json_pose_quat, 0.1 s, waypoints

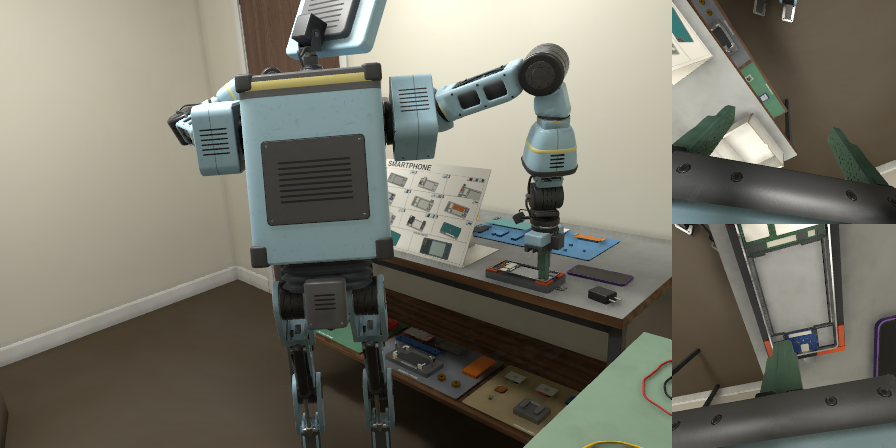R -82 -554 42, 1 0 -100, 70 -71 1, 0. L 400 163 364, 0 0 -100, 0 100 0, 110. Base. Camera -1404 -126 613, 96 7 -29, 4 -100 -9
{"right": {"position": [-0.082, -0.554, 0.042], "rotation": [0.004, 0.926, 0.378, 0.003], "gripper": 0.000}, "left": {"position": [0.400, 0.163, 0.364], "rotation": [0.001, 0.000, -1.000, 0.001], "gripper": 0.110}, "base": [0.000, 0.000, 0.000]}

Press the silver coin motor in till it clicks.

{"right": {"position": [-0.082, -0.554, 0.036]}, "left": {"position": [0.401, 0.163, 0.365], "rotation": [0.000, 0.000, -1.000, 0.000]}, "base": [0.001, 0.000, 0.000]}
